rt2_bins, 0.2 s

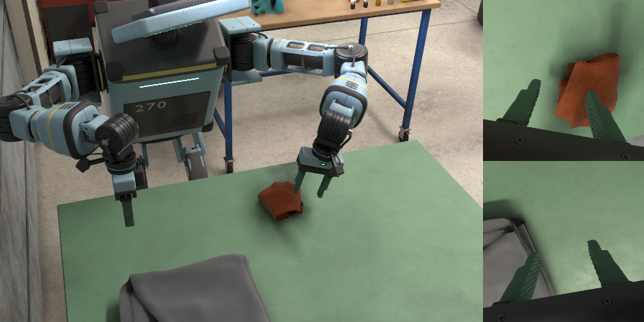R 598 -194 164, 9 -1 -100, -99 6 -9, 61. L 534 289 63, -6 -25 -97, -24 -94 25, 58. Base. Camera 1702 -267 1091, -77 24 -59, 30 95 0

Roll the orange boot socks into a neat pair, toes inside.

0 128 128 128 128 128 128 114 123 125 130 134 126 129 122 128 128 128
